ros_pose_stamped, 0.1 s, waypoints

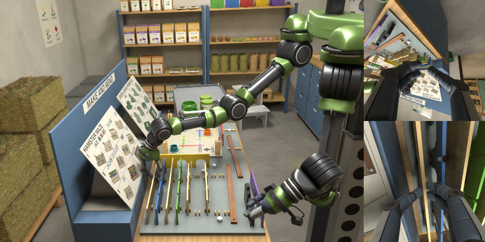R 737 30 953, -10 0 -99, -99 4 10, 1, tips 0 -9 145, 12 9 146, -12 9 146. L 405 468 1118, 46 -50 -73, 67 74 -8, 13, tips 0 15 146, 12 -14 146, -12 -15 147. Base. Camera 580 1151 1710, 2 -91 -40, -100 0 -4
right_pose: {position: {x: 0.7371, y: 0.0303, z: 0.9525}, orientation: {x: 0.693, y: -0.719, z: -0.035, w: 0.037}}
right_gripper: {position: 0.0009}
right_thumb: {thumb_x: 0.0000, thumb_y: -0.0094, thumb_z: 0.1448}
right_index: {index_x: 0.0115, index_y: 0.0087, index_z: 0.1463}
right_middle: {middle_x: -0.0115, middle_y: 0.0086, middle_z: 0.1463}
left_pose: {position: {x: 0.4054, y: 0.4679, z: 1.1182}, orientation: {x: 0.323, y: 0.872, z: -0.165, w: 0.327}}
left_gripper: {position: 0.0125}
left_thumb: {thumb_x: 0.0000, thumb_y: 0.0152, thumb_z: 0.1455}
left_index: {index_x: 0.0115, index_y: -0.0143, index_z: 0.1464}
left_middle: {middle_x: -0.0115, middle_y: -0.0145, middle_z: 0.1467}
base: {forward: 0.0000, left: 0.0000, turn_left: 0.000}

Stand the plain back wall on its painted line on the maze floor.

right_pose: {position: {x: 0.7371, y: 0.0303, z: 0.9585}, orientation: {x: 0.693, y: -0.719, z: -0.034, w: 0.032}}
right_gripper: {position: 0.0000}
right_thumb: {thumb_x: 0.0000, thumb_y: 0.0236, thumb_z: 0.1221}
right_index: {index_x: 0.0115, index_y: -0.0193, index_z: 0.1303}
right_middle: {middle_x: -0.0115, middle_y: -0.0184, middle_z: 0.1303}
left_pose: {position: {x: 0.4058, y: 0.4673, z: 1.1191}, orientation: {x: 0.323, y: 0.872, z: -0.166, w: 0.327}}
left_gripper: {position: 0.0131}
left_thumb: {thumb_x: 0.0000, thumb_y: 0.0151, thumb_z: 0.1453}
left_index: {index_x: 0.0115, index_y: -0.0153, index_z: 0.1468}
left_middle: {middle_x: -0.0115, middle_y: -0.0149, middle_z: 0.1469}
base: {forward: 0.0001, left: 0.0000, turn_left: 0.000}
